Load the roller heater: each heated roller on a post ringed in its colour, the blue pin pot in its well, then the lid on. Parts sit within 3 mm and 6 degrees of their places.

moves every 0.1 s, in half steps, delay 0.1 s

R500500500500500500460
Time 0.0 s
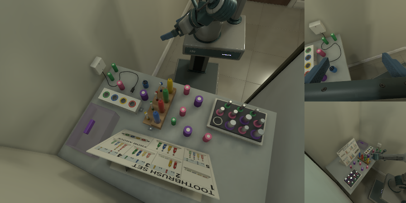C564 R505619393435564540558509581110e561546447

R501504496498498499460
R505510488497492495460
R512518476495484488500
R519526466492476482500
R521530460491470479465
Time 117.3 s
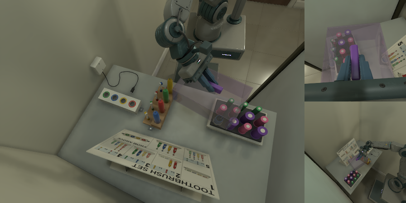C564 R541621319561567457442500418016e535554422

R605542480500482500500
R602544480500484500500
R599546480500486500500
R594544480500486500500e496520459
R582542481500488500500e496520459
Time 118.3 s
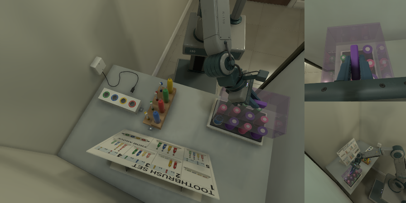C564 R579639310568567471460500408016e536560406

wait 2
R503510500
R507524501
R507542501500500503500
R503554500
R500560500
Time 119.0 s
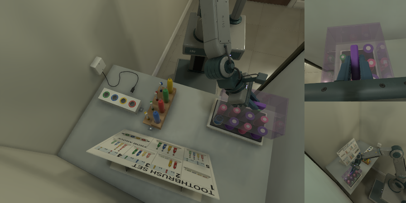C564 R580643310567568471460500408016e536561404

R499560502
R499552502
R499544502
R499532502
R500522500
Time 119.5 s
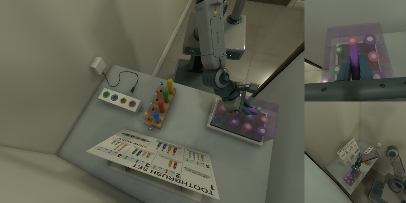C564 R580658310567568471460500408016e532567398

R500514500
R500512500
hold
hold
hold
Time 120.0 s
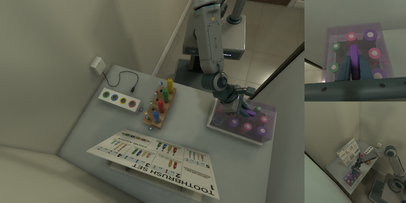C564 R580662310567568470460499408016e530569396

R500500500500500500522
hold
hold
hold
R499494502
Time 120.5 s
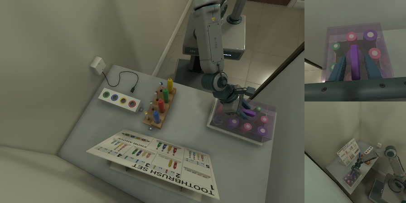C564 R580662310567568470460499408038e530569396

R495482503
R489460506
R482436508
R468424512
R453424520
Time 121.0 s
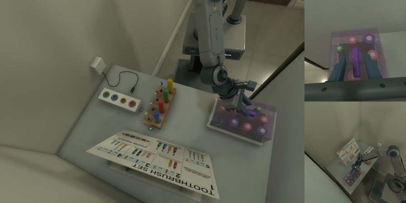C564 R577652311567568470460499408038e532565401

R441430526
R437434527e498478546
R446446522
R462464517
R479480509
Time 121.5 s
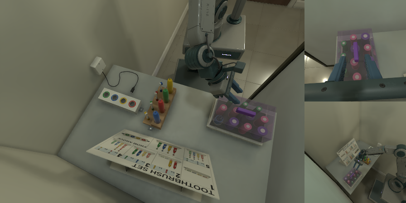C564 R563636318567568470460499408038e534558412

hold
hold
hold
hold
hold
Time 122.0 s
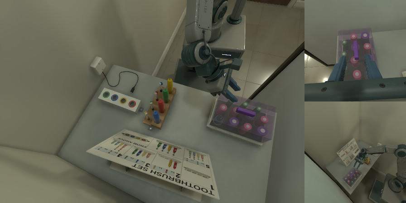C564 R562634318567568471460500408038e534557414

hold
hold
hold
hold
hold
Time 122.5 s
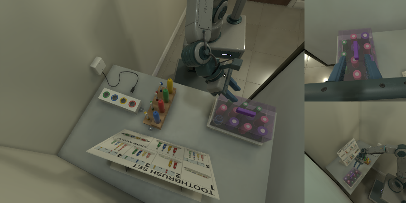C564 R562634318567568471460500408038e534557414

done
